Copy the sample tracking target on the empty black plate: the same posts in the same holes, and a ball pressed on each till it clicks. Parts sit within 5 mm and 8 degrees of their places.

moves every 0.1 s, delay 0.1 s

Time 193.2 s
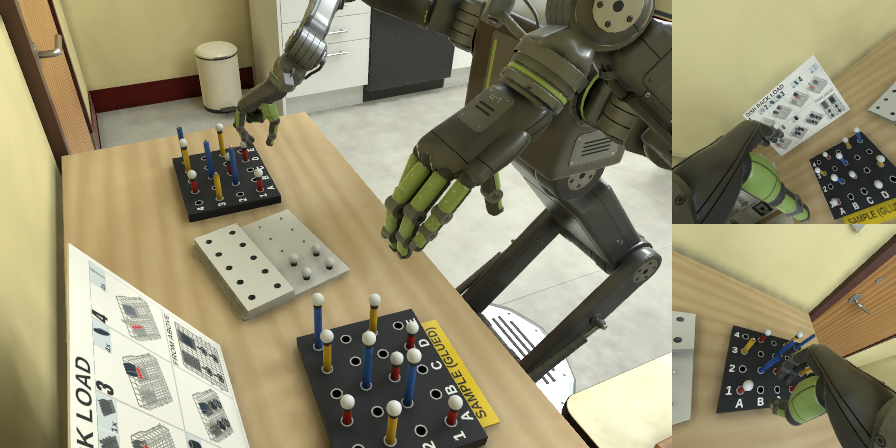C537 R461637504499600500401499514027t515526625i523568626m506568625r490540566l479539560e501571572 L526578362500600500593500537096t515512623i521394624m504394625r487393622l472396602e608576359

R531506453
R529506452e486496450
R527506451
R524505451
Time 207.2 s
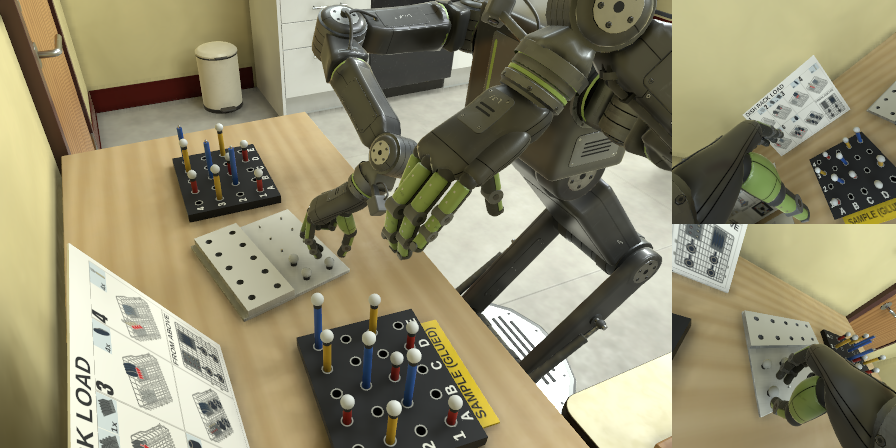C537 R495655439499600500401499514026t515526624i523567626m507567625r491540566l479539559e500581505 L526578361500600500593500537096t515512623i521394624m504394625r487393622l472396602e608576359

R501512502
R501511501
R501509501
R501505501
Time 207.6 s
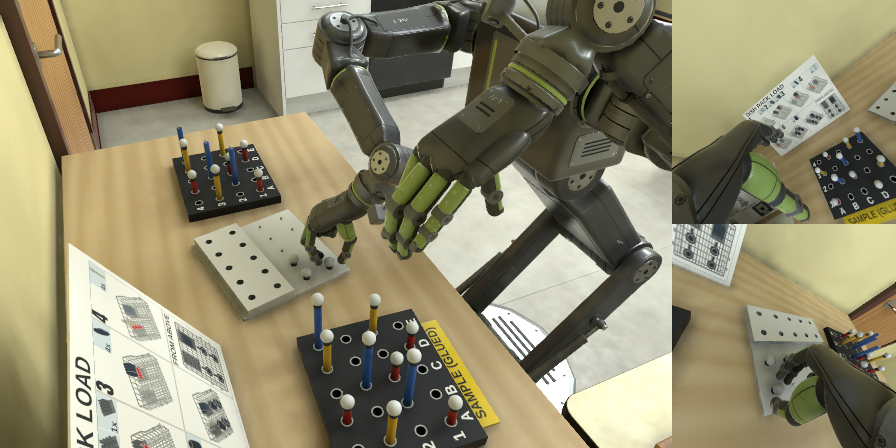C537 R495660439499600500401499514026t515526624i523567626m507567625r491540566l479539559e501585504 L526578361500600500593500537096t515512623i521394624m504394625r487393622l472396602e608576359

hold
hold
hold
Rt500504500i500494499m500495500
R500500501
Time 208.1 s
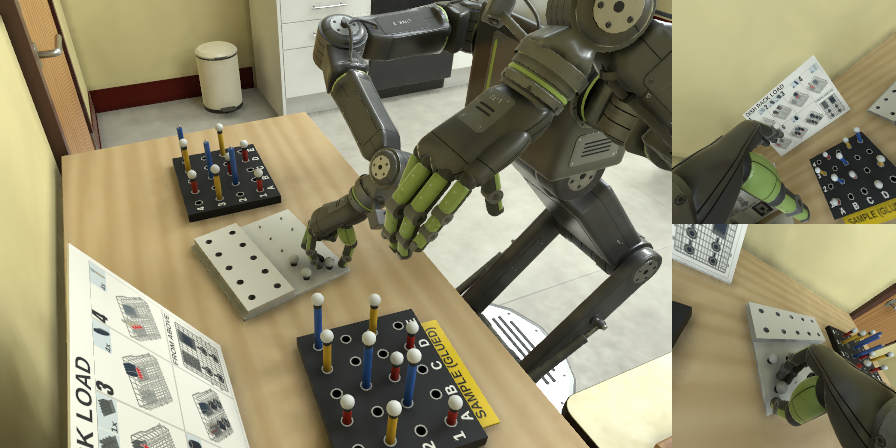C537 R495661439499600500401499514024t515527624i523566626m507566625r491540566l479539559e501585504 L526578361500600500593500537096t515512623i521394624m504394625r487393622l472396602e608576359

Rt500504500i500494500m500495500
Rt500504500i500496500m500495500
Ri500496500m500495500
Rt500504500i500496500m500495500
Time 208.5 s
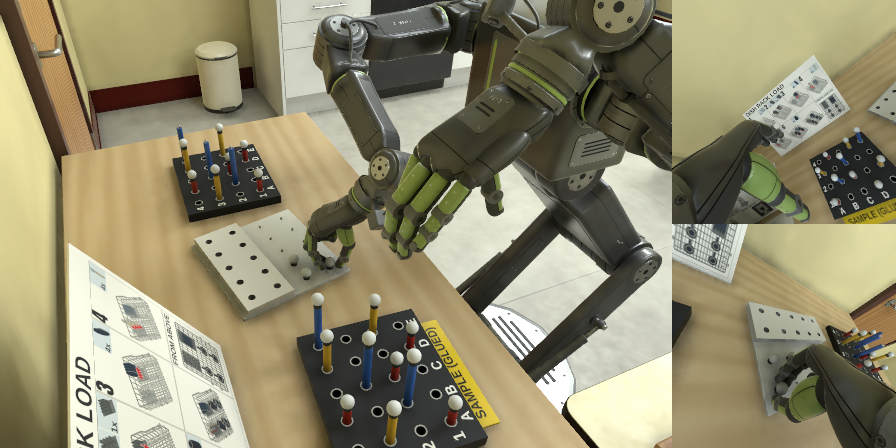C537 R495661439499600500401499514013t515532624i524559625m507560625r491540566l479539559e501585504 L526578361500600500593500537096t515512623i521394624m504394625r487393622l472396602e608576359

Rt500500499i501500500m500499500
Rt500504499i500499500m500498499r499500499
Rt501508498i499497499m499497498r500500497l501500497
hold
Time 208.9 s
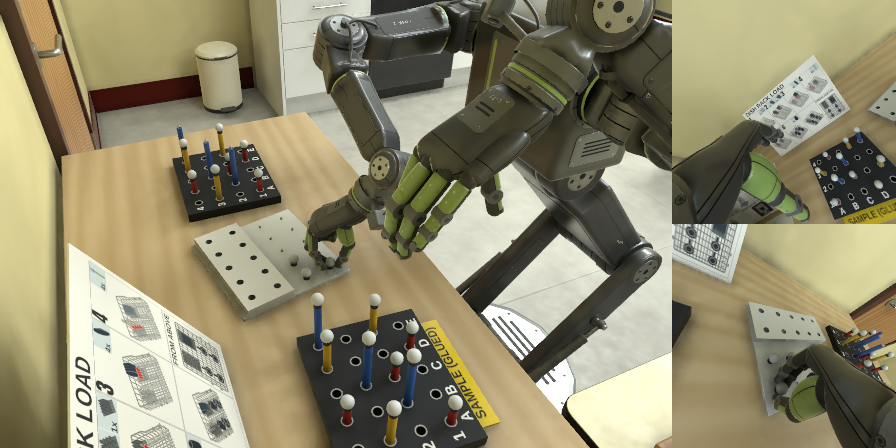C537 R495661439499600500401499514011t515532624i524559625m507559626r490540566l479539559e501585504 L526578361500600500593500537096t515512623i521394624m504394625r487393622l472396602e608576359

Rt500508498i499496498m500495498r500500497
Rm500495498r500500497l501500497
R500494502t500505499i500497499
R500486502t500504499i500498500m500497499r500500497
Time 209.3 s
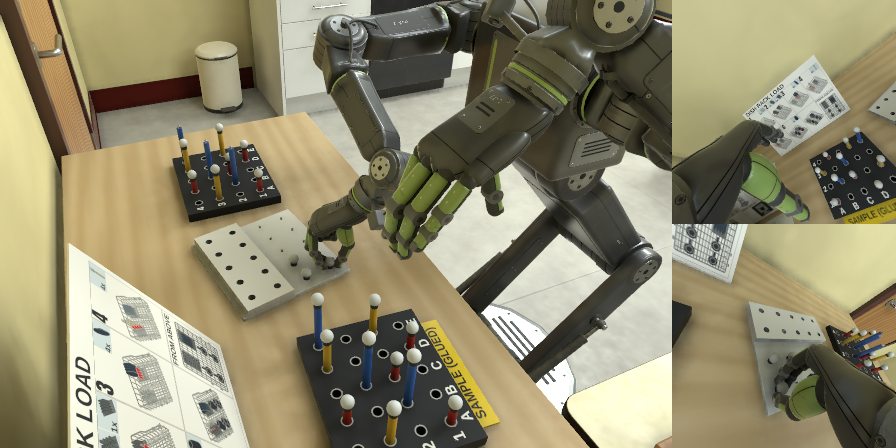C537 R495661439499600500401499514009t515534624i524557625m506558625r491540561l480539555e501585504 L526578361500600500593500537096t515512623i521394624m504394625r487393622l472396602e608576359

R494477507l500501499
R486472516r499501498
R478472525
R471475532l500501499
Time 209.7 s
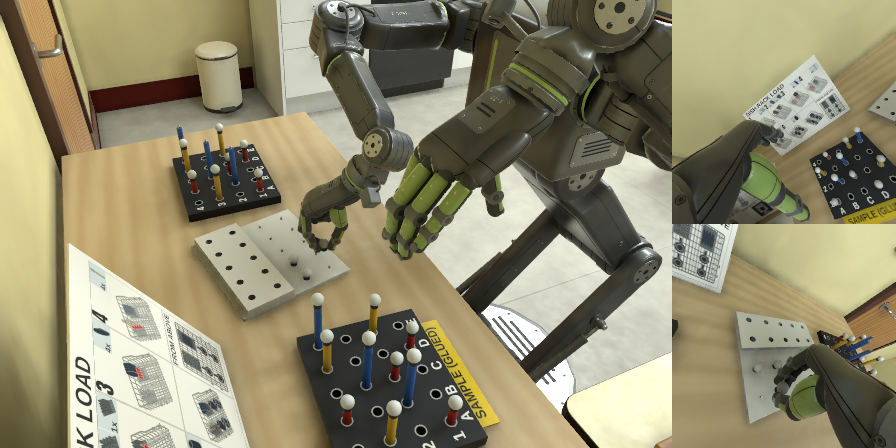C537 R490650444499600500401499514008t515534624i524557625m507558625r490540559l479540554e498577512 L526578361500600500593500537096t515512623i521394624m504394625r487393622l472396602e608576359

R467479536
R466483538t500505499i499498499m500496499r500501499l500501499
R465486538
R465487538r500501499
